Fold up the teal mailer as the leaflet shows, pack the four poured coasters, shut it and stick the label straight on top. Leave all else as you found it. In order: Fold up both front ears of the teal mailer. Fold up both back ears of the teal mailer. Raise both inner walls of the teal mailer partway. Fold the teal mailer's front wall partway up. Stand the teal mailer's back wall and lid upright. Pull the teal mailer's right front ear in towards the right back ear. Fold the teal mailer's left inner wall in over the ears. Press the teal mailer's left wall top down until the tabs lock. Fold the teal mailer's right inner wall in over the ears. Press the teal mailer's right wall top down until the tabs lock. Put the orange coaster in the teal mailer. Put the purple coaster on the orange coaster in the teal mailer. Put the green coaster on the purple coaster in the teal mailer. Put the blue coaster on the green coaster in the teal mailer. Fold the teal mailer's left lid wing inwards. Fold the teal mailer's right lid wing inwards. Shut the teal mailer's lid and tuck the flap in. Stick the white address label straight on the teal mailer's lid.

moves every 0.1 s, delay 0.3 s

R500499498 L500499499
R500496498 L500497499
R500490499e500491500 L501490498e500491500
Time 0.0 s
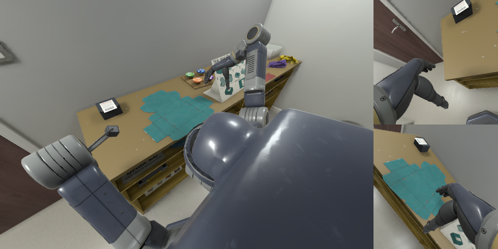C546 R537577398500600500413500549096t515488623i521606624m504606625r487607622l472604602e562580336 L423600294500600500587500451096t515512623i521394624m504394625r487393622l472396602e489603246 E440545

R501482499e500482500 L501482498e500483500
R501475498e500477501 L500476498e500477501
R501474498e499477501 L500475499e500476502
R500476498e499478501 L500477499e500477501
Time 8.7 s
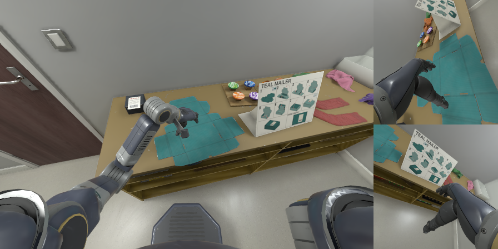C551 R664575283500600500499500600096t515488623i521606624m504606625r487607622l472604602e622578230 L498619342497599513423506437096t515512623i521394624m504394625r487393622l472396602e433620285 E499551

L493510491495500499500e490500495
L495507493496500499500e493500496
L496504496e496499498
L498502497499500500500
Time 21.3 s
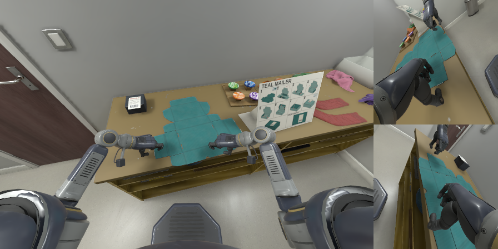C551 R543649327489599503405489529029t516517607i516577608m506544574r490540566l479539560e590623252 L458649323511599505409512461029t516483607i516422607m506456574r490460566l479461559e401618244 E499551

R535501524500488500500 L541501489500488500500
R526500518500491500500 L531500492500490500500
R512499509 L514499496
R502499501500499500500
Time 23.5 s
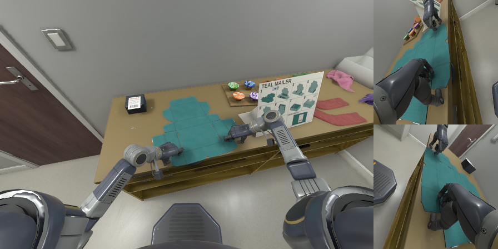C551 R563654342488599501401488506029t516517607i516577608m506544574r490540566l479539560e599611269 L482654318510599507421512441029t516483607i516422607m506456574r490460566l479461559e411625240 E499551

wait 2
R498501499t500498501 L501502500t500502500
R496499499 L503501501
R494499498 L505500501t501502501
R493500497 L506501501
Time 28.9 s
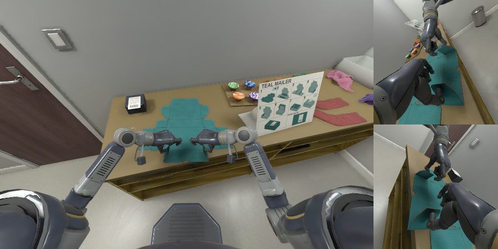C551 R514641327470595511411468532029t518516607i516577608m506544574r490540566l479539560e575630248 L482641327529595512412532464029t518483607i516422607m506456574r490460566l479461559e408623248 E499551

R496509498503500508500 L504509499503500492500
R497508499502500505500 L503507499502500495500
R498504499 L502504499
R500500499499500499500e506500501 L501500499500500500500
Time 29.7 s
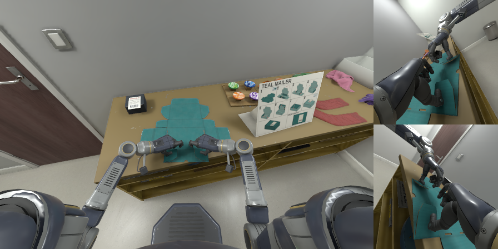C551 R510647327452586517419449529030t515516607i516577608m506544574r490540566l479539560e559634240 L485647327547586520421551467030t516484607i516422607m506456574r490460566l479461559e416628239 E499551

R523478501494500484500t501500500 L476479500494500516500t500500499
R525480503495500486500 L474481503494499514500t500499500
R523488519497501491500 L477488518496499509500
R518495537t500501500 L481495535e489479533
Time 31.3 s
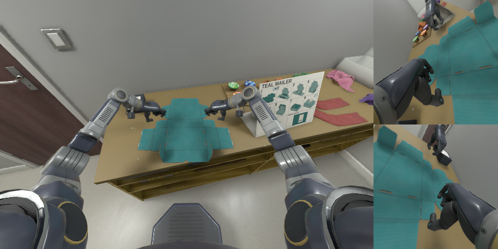C551 R538636374488599504407487535029t516517607i516577608m506544574r490540566l479539560e589601293 L455637372512599504409513461029t516483607i516422607m506456574r490460566l479461559e403598289 E499551

R501519498 L500519498
R500507498 L500506499
L500500499
hold
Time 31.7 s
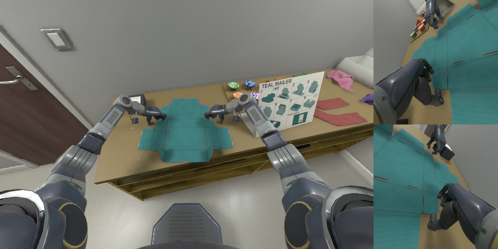C551 R539651377488599504407487535029t516517607i516577608m506544574r490540566l479539560e585604293 L454652375512599505409513460029t516483607i516422607m506456574r490460566l479461559e407602289 E499551

hold
R500499499 L500499499
R500498499
L501498499
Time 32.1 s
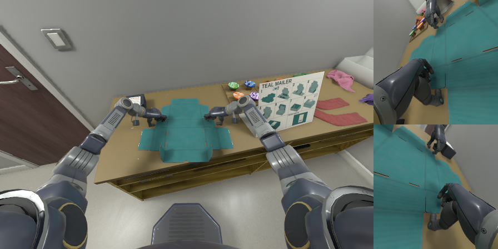C551 R539652377488599505407487535029t516517607i516577608m506544574r490540566l479539560e585605293 L454652375511599505409513460029t516483607i516422607m506456574r490460566l479461559e407602289 E499551

R500498499
hold
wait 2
R500505499500500499500 L500504499
R500510499 L500507498
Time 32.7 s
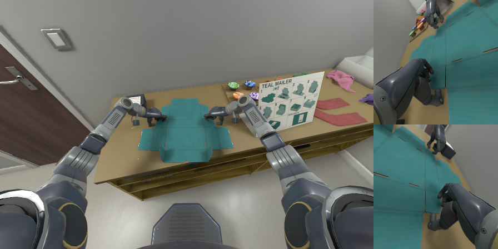C551 R539651377488599505407487535029t516517607i516577608m506544574r490540566l479539560e585604293 L454652375511599505409513460029t516483607i516422607m506456574r490460566l479461559e407602290 E499551

R498508499 L501506498
R497502499 L503502499
R496500499 L506501499
R494500499 L507501499499501500500t501501500
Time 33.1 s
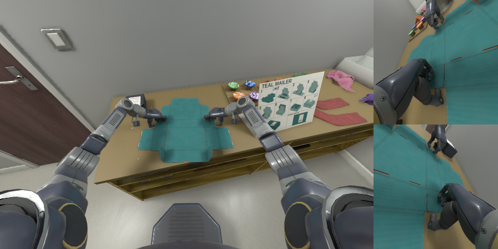C551 R539654377489599505407488535029t516517607i516577608m506544574r490540566l479539560e584605293 L454654375511599505409513460029t516483607i516422607m506456574r490460566l479461559e408603289 E499551

R493500499 L507501499
R493500499e500498503 L508501499
R493499499t501502499 L507500498
R494497498 L507498498t502497499
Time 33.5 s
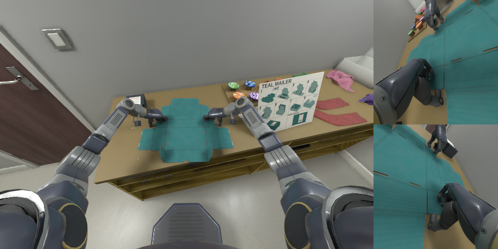C551 R538654377489599505407488535030t515515607i516577608m506544574r490540566l479539560e584605294 L456654375511599505409512461030t515485607i516422607m506456574r490460566l479461559e408602290 E499551

R494494498t502504498 L506495498
R494490498 L507491498t503495498e498496501
R493486498t503505497 L508486498e497494502
R491485498 L509484498t504494497
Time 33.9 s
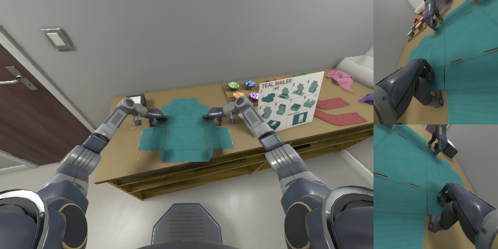C551 R537653377490599505407489535032t514514608i516577608m506544574r490540566l479539560e584604294 L456653375510599504409511461032t514487608i516422607m506456574r490460566l479461559e409602291 E499551

R491490498t504506497 L509490498
R492496498t504505497 Lt504494496
Rt504505497 L508500498
Lt504494497
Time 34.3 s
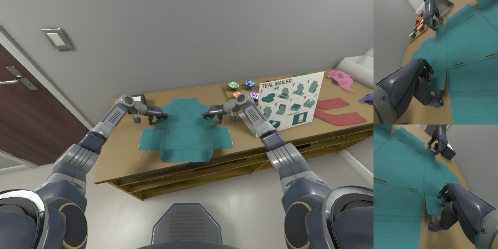C551 R536648377490599505407489535030t514515607i516577608m506544574r490540566l479539560e585603294 L457648375510599505409512461031t515485608i516422607m506456574r490460566l479461559e407600291 E499551

hold
hold
hold
R488496498498500497500t504504498 L514497499498500503500
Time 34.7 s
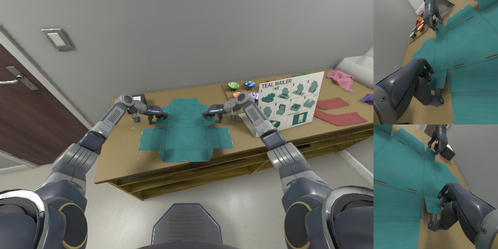C551 R537647377490599505407489535029t515517607i516577608m506544574r490540566l479539560e585603295 L456647375510599505409511461029t516483607i516422607m506456574r490460566l479461559e407600292 E499551

R483491498496500492500 L519491499496500508500t503496498
R478489498496500490500 L523488499496500510500
R476491498496501491500t504503498 L525490499496500509500t503497498
R475493498 L526493499
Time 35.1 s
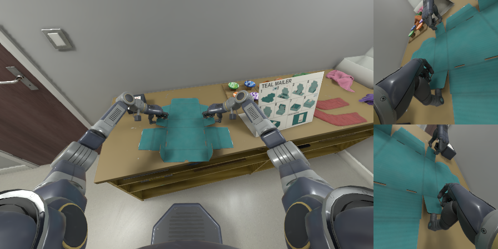C551 R536645377494600503407493535029t516517607i516577608m506544574r490540566l479539560e585602296 L457646376506600503408507461029t516483606i516422607m506456574r490460566l479461559e407599293 E499551

R475495498499500501500 L526496499499499499500
R475497497502500507500t503499500 L526498498502499493500t501500499
R476499497505500513500t502497500 L525500498505500487500t501502500
R479502497506500516500t501496501 L522503497507500485500t500504501e500520486
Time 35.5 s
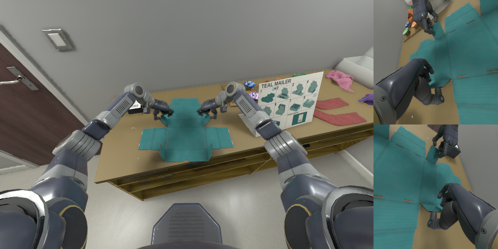C551 R528639378504600499407504535025t517521605i516577608m506544574r490540566l479539560e582596302 L465639376496600499408496461025t518480605i516422607m506456574r490460566l479461559e410592300 E499551

R482504497506500516500t500495501 L519504498507500484500t499505501
R485504499506500515500t499496501 L515504500507500485500t499504501
R488509501506499514500t498497500 L511508501506501486500t498504500
R491512501505499513500t498498500 L509511501505501487500t499503500
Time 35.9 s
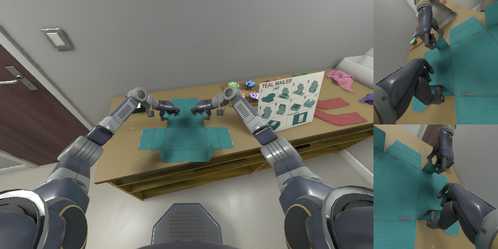C551 R516639376483598506408482534027t519518606i516577608m506544574r490540566l479539560e580603297 L477639375516598507409518461027t518481606i516422607m506456574r490460566l479461559e411599295 E499551

R493513500505499513500t498498500 L508513500505500487500t499502500
R494512499505500512500t498498500 L506512499505500488500t499502500
R495511498504500511500e494510493 L505511498505500489500
R496509498503500508500 L504509498504500492500
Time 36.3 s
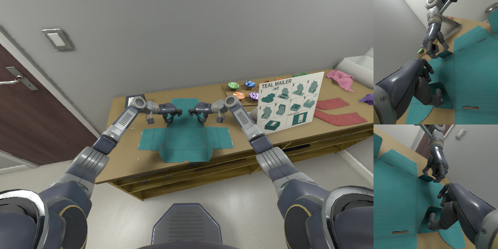C551 R512643377466593512412464532029t517516607i516577608m506544574r490540566l479539560e577609294 L481642376534593513414536464030t517484607i516422607m506456574r490460566l479461559e414606291 E499551

R497507498502500505500t499500499 L504507498502500495500t499500499
R498504498501500503500 L502504499
R500499499500500500500 L501499499500500500500
R501491500498500494500 L499490500498500506500t500500499
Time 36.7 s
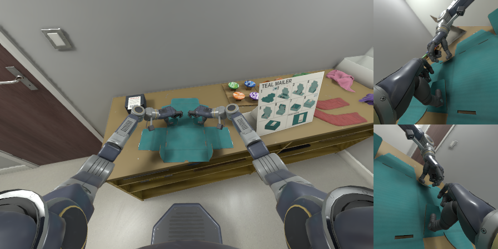C551 R509647377453587517418450529030t516515607i516577608m506544574r490540566l479539560e575613290 L484646377546586519420550467031t516485607i516422607m506456574r490460566l479461559e418612287 E499551

R504483500495500488500t501500499 L495483500495500512500
R512479500494500484500 L488479499494500515500e483474516
R519478500494500483500 L481479499493500517500t501500500
R524478500494500484500t501500500 L475479499493500516500
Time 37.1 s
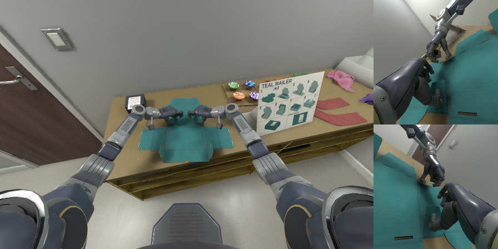C551 R510645377457589516416455530029t515516607i516577608m506544574r490540566l479539560e575613290 L484645377542589517418545466029t515484607i516422607m506456574r490460566l479461559e418612287 E499551

R528480498495500485500 L473480497494500514500
R534487486497499490500 L467487485497501509500
R539494473e526503481 L462494472499502504500e474501479
R541497467499498499500 L460498465499502502500
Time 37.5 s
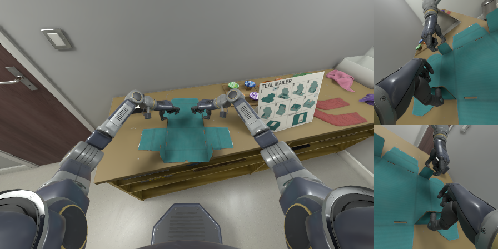C551 R519637377480598507408479533029t516517607i516577608m506544574r490540566l479539560e581604296 L474636376520598508410521463029t516484607i516422607m506456574r490460566l479461559e411600294 E499551

R541497466499498499500 L461498464499502501500
R540498467499498499500 L461498465499502501500
R540500468499498499500 L461499466499502501500
R538505469500498499500 L463505468499502501500e485506469
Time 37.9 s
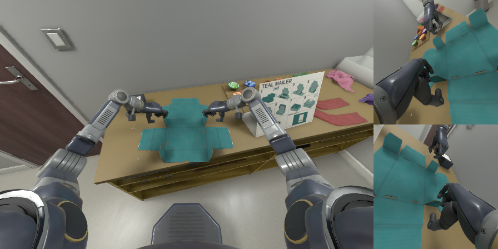C551 R536634367487599505406486532029t517517607i516577608m506544574r490540566l479539560e591603290 L457634365513599505408514464029t516484607i516422607m506456574r490460566l479461559e400599286 E499551

R534511473500498499500e511508473 L468511472e490506472
R523521482 L479521481500502500500e498509480
R512531491499499500500 L489531490
R504537497 L496537497
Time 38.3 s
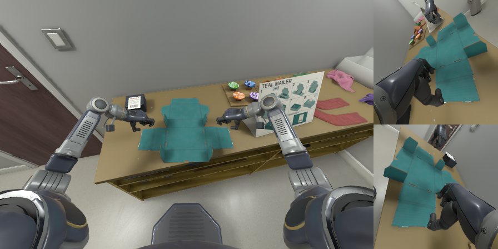C551 R553635353488599505405488530029t517517607i516577608m506544574r490540566l479539560e598608276 L441635351512599504407512466029t516484607i516422607m506456574r490460566l479461559e393603271 E499551

R501534499 L500535499
R500520499 L501520499
R500506499 L500506499
hold
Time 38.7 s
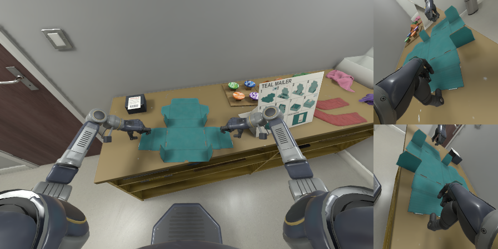C551 R558648350488599503405488528029t517517607i516577608m506544574r490540566l479539560e597612269 L436649347512599504406513467029t516484607i516422607m506456574r490460566l479461559e394608264 E499551

hold
R500504500 L500503499
R500508501 L501507499500499501500
R499506500 L502506499
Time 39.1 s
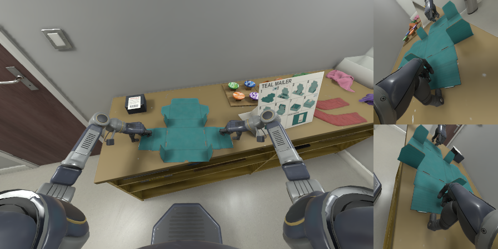C551 R558652350489599503405488528029t517517607i516577608m506544574r490540566l479539560e596614269 L436652347512599504406513467029t516484607i516422607m506456574r490460566l479461559e396610264 E499551

R497501499 L503502500
R495500499 L505500499
R494500499 L507500499
R494500499 L507500499
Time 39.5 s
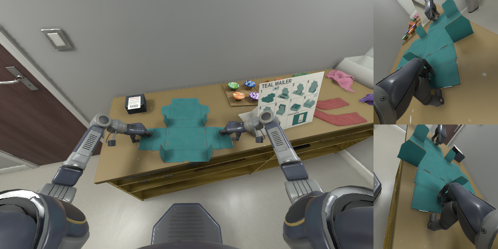C551 R558654350489599503405488529029t517517607i516577608m506544574r490540566l479539560e595614269 L437654347511599504407512466029t516484607i516422607m506456574r490460566l479461559e396611263 E499551

R493500499t499500500 L507500499
R494498499t500501500 L506499499
R495497499 L506498499t501497499
R495495499t501504499 L505495499e497497502
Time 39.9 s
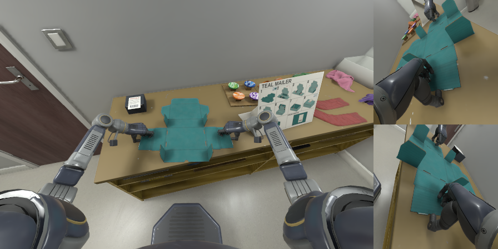C551 R556654350489599504405489529031t516515607i516577608m506544574r490540566l479539560e595615269 L438654347510599504406511466031t515486607i516422607m506456574r490460566l479461559e397611264 E499551

R495491498t502504498 L505491499t501495498
R494487498t502505497e504495503 L507487498
R493486498t503506497 L508486498t502494497
R493491498 L508491499
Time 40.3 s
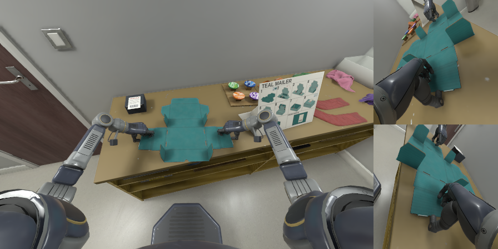C551 R556653350489599503405489528032t514513609i516577608m506544574r490540566l479539560e595615269 L439653347510599504406511467032t515486608i516422607m506456574r490460566l479461559e396610264 E499551

Rt503506496 L507497499
R493500499 Lt503494496
Rt503506497
hold
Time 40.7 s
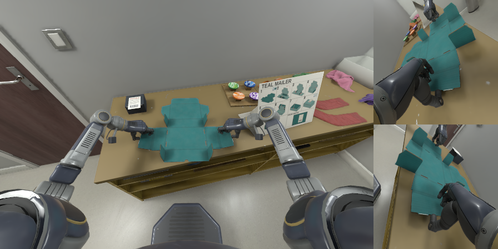C551 R556648350489599504405489528031t515515608i516577608m506544574r490540566l479539560e596613270 L439648347510599504406511467031t515485608i516422607m506456574r490460566l479461559e395609265 E499551

Lt503495497
Rt503505497
R492501498 L509500499
R489497498499500496500 L512496499498500503500
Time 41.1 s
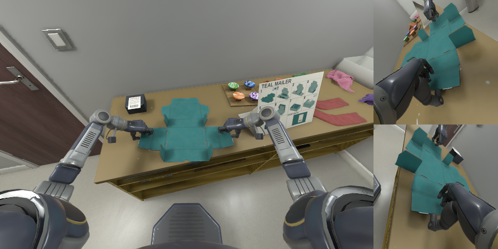C551 R556648351490599504405489529029t515516607i516577608m506544574r490540566l479539560e597613270 L439648348510599504406511467029t515483607i516422607m506456574r490460566l479461559e395609265 E499551

R485492498497500492500 L516491499497500507500
R480489498497500491500 L520489499496500509500
R478490498497500493500t502503498 L522490499497500507500
R478491498499500502500 L523491499500500498500
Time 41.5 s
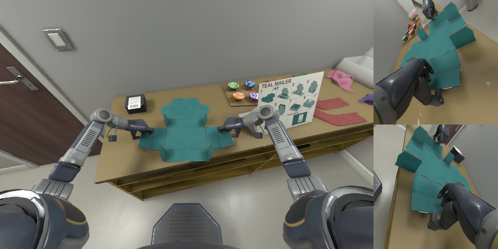C551 R555646351496600502404496529028t516517606i516577608m506544574r490540566l479539560e597611273 L440646348504600502406504466029t516483606i516422607m506456574r490460566l479461559e394606268 E499551

R479493498502500510500 L522492498503500490500t502498498
R481495498504500515500t502500499 L520495498505500485500t502499499
R484498498505500518500t502498500 L517498498505500482500t501502500
R488500498505500519500t501497501 L513500498506500481500t501504501e511520483
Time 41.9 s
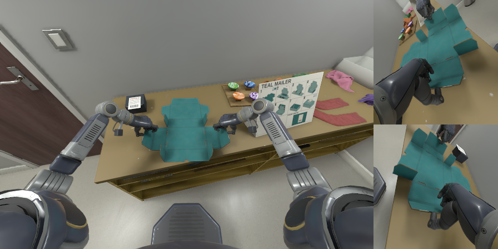C551 R549640351499600501404498528025t517520605i516577608m506544574r490540566l479539560e598609277 L446640348502600501406502467025t517480605i516422607m506456574r490460566l479461559e394604272 E499551

R491502498505500518500t501495501 L510502498506500483500t501505501
R496505499504498513500t500494502 L504505499504501487500t501506502
R501510500502497507500t500493502 L499509501502503493500t501507502
R501512500500496499500 L498512501500504501500t500505501
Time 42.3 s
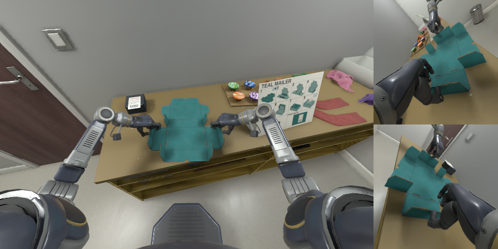C551 R542637350474596508408473527024t517522605i516577608m506544574r490540566l479539560e594615271 L453637348526596509409528468024t517478604i516422607m506456574r490460566l479461559e397610266 E499551

R499516498498495493500t499498500e504492508 L501516499498505508500
R498517498498495490500 L502517497497505510500t499502500
R498518498498496489500t499500499 L502517497497505510500
R498516498498496491500 L502516498498504509500
